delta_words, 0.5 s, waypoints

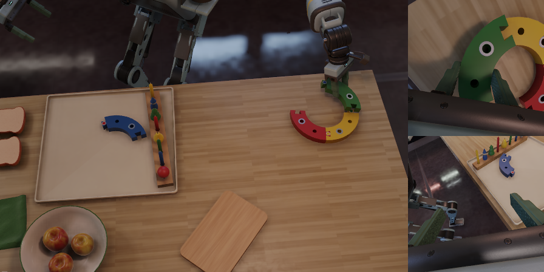R -571 1221 1212, 79 56 -25, -29 -2 -96, 110. L 432 1408 1080, 19 95 -25, -63 -8 -77, 51. Base. Camera 1464, -2 84 54, 100 2 0

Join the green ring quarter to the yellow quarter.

R right 0 L right 1 down 8 away 1 ccw 1 close 10 B500500500
